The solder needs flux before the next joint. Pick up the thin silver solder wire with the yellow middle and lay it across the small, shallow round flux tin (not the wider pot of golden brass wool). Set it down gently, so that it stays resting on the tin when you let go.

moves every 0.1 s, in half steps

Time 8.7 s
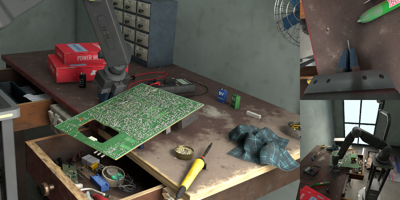C521 R471621558471589534575500566006

R500488498
R500474498
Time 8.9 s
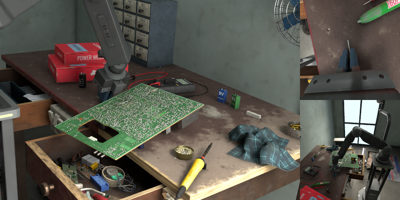C521 R471619558471589534575500566006

R500456500
R502442502
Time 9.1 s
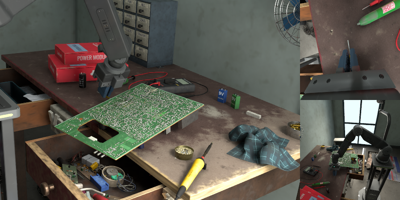C521 R471614558471589534575500566006

R506428501
R508418497
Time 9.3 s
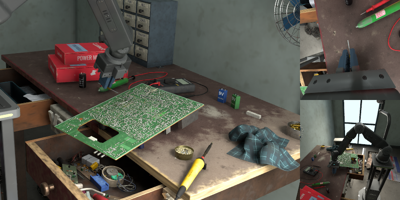C521 R471606558471590534576500566006

R508420497
R506430497
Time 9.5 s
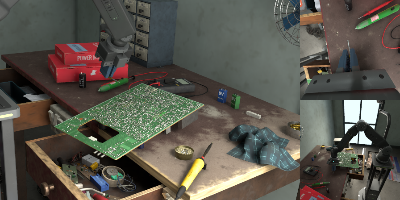C521 R472597558471590534576500566006

R503448494
R503466492
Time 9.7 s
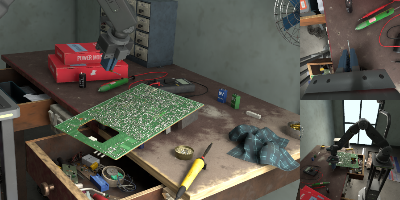C521 R472592557471590534575500566006

R501484496
hold
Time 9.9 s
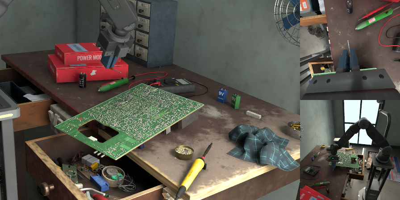C521 R473591557471589534575500566006

R500500500
hold
R502500498
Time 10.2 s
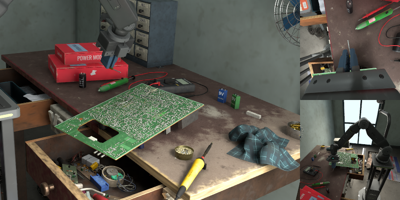C521 R473591557471589534575500566006

R514494484500506500500
R532490466500516500500
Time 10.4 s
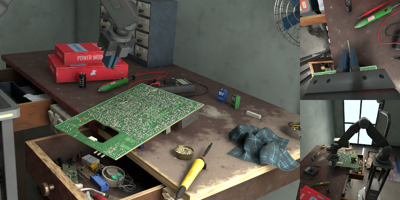C521 R475590554472589535578500563006

R550488447500526500500
R560488434500532500500
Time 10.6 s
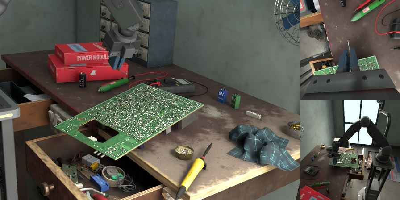C521 R481589548476589538584500554006

R561492427500536500500
R557496428500536500500
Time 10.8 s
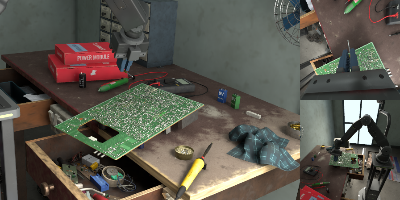C521 R487588540481589541591500542006

R553498430500536500500
R551498431500538498500
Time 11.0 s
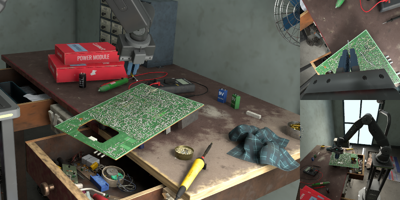C521 R493588533486589543595500530006

R549500431498538498500
R547504431498538500500
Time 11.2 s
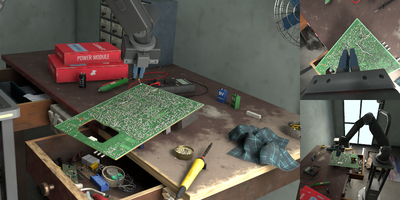C521 R498588525493589544599500516006

R545508432500538500500
R545510430500536500500
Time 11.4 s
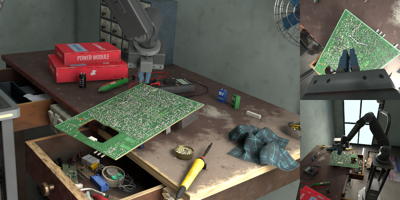C521 R503589518499589545600500501006

R547510427500536500500
R546514423500538500500
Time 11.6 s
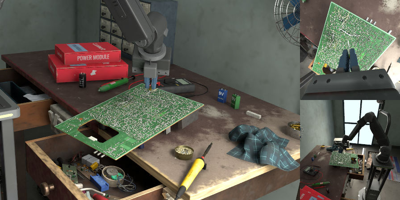C521 R508590509505589545599500488006

R544518420500538500500
R541522416498536500500
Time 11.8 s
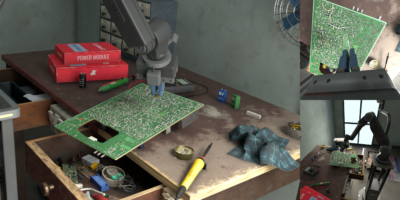C521 R513592501512589544597500474006

R541524416498534498500
R540524422500530498500
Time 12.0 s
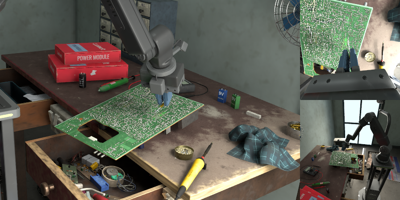C521 R518595492517589542593500462006

R531520442500522500500
R521514461498514500500
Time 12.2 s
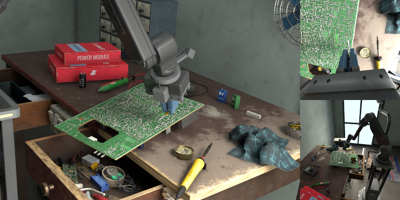C521 R521597486520589540590500456006

R514506480
R505502493500502500500
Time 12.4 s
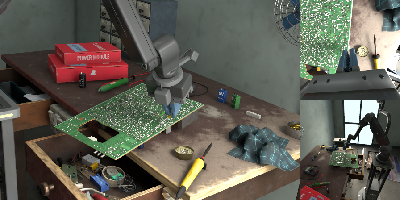C521 R522597484521589540589500454006

hold
hold
hold
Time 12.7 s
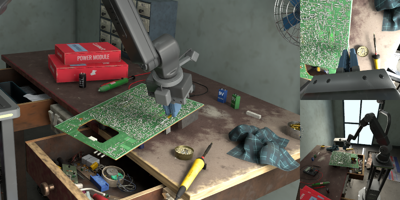C521 R522597484521589540589500454006

R515506492
R532514482
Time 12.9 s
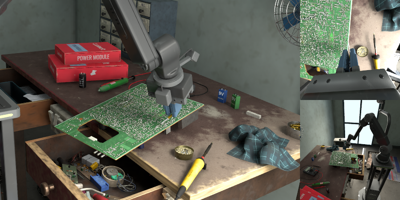C521 R523598484521589540589500454006

R539532477
R539548477
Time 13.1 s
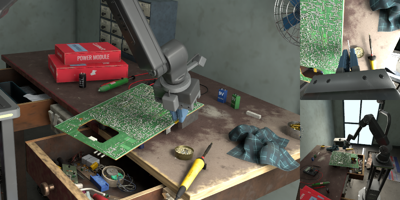C521 R527601481521589540589500454006

R530556484
R517554492
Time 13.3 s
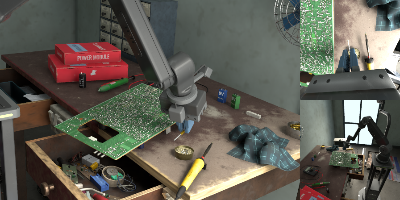C521 R531607479520589540589500454006

R510548497
R506540499
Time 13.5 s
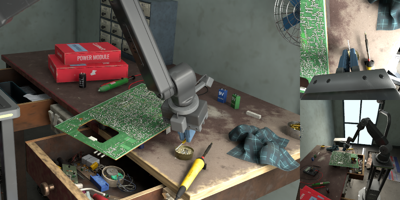C521 R532612479521589540589500454006

R502528502
R500518502
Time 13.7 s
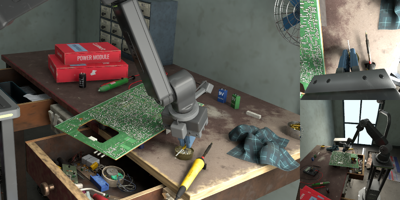C521 R532616479521589540589500454006

R500510500
hold
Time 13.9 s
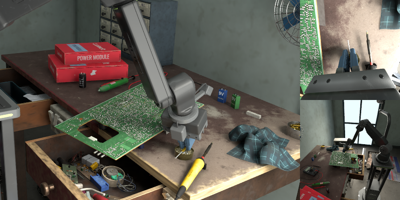C521 R532617479521589540589500454006

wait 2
R500500500500500500515
R500500500500500500506
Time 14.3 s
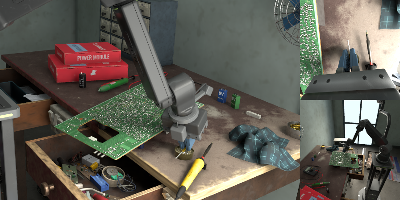C521 R532617479521589540589500454006

hold
hold
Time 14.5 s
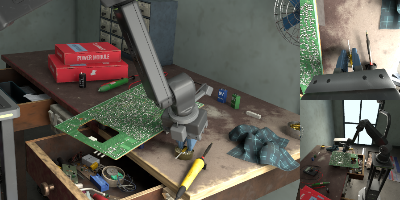C521 R532617479521589540589500454018

hold
hold
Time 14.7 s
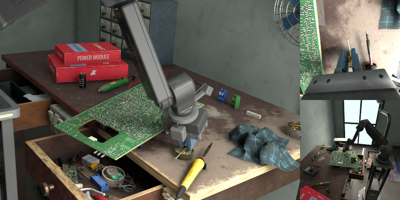C521 R532617479521589540589500454012

hold
hold
R500478498500500500540
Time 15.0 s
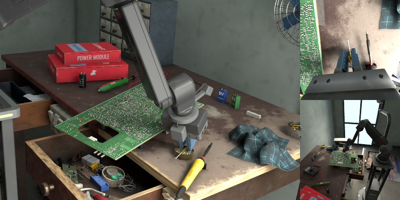C521 R532617479521589540589500454012

R497456494500500500540
R492438483500500500540
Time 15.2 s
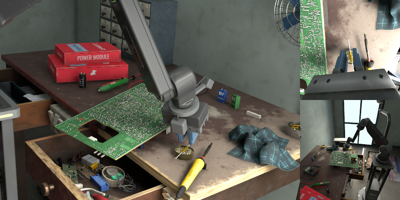C521 R532611478521589540589500454022

R484432472500500500539
R478444456
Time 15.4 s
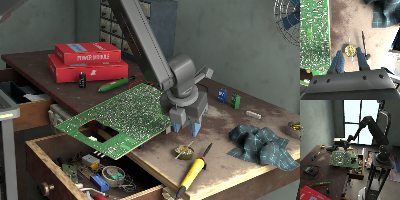C521 R530603474521589540589499454040

R473464449
R476480457
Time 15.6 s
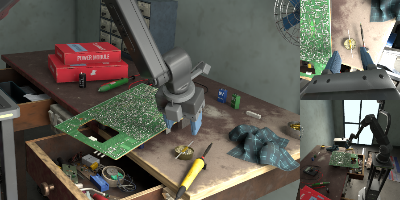C521 R527600468521589540589499454056

R484488470
R492496483
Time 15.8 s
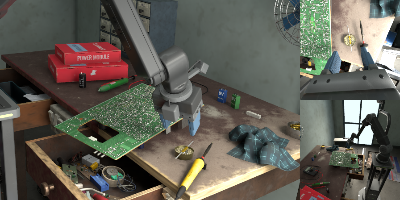C521 R525599466521589540589500454056

hold
hold
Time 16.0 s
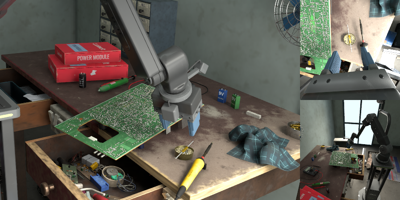C521 R525599465521589540589500454056

hold
hold
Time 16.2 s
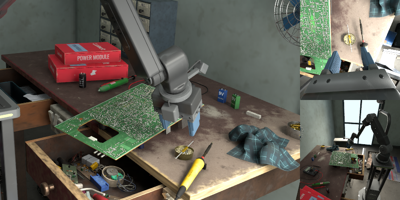C521 R525599465521589540589500454056

hold
hold
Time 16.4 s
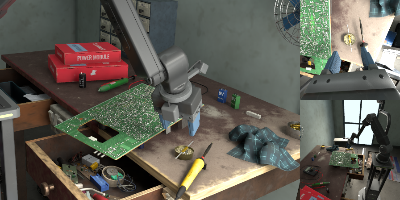C521 R525599465521589540589500454056

hold
hold
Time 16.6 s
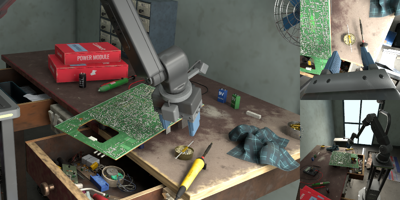C521 R525599465521589540589500454056

done
